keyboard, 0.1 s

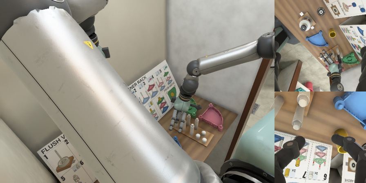R 125 772 667, -24 97 2, -25 -5 -97, 41, tips 0 -33 145, 23 102 129, 0 25 146, -23 102 129. L -172 381 508, 0 100 -1, -10 1 100, 126, tips 0 76 145, 23 -74 147, 0 -74 147, -23 -74 147. Base. Camera 916, -8 64 76, 99 12 0

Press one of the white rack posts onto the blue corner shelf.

R> d6 f2 w1 q2 l2 x24 thumb 0 13 -2 index 0 -3 2 middle 0 -16 -6 ring 0 -3 2
